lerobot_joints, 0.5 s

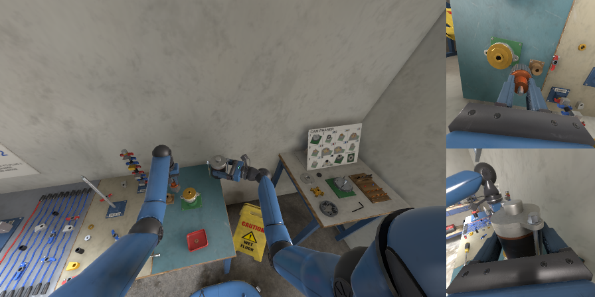R joints 8 12 86 82 -69 99, 618 -85 307, 49 87 -9, 87 -50 0, 75. L joints -6 35 68 0 -103 6, 636 158 210, -1 0 -100, -1 100 0, 27. Torso joints 789. Base. Camera 115 -15 938, 70 -13 -70, -18 -98 0
{"right_j1.pos": 8.3, "right_j2.pos": 11.6, "right_j3.pos": 85.5, "right_j4.pos": 82.0, "right_j5.pos": -69.5, "right_j6.pos": 99.4, "right_grip.pos": 80, "left_j1.pos": -5.9, "left_j2.pos": 35.1, "left_j3.pos": 68.2, "left_j4.pos": 0.1, "left_j5.pos": -103.4, "left_j6.pos": 6.5, "left_grip.pos": 28, "t1.pos": 789.5, "forward.pos": 0.0, "left.pos": 0.0, "turn_left.pos": 0.0}

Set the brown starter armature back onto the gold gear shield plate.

{"right_j1.pos": 8.3, "right_j2.pos": 11.2, "right_j3.pos": 86.2, "right_j4.pos": 82.3, "right_j5.pos": -69.4, "right_j6.pos": 99.5, "right_grip.pos": 69, "left_j1.pos": -13.0, "left_j2.pos": 33.9, "left_j3.pos": 73.0, "left_j4.pos": 0.3, "left_j5.pos": -106.8, "left_j6.pos": 13.5, "left_grip.pos": 0, "t1.pos": 790.2, "forward.pos": 0.0, "left.pos": 0.0, "turn_left.pos": 0.0}
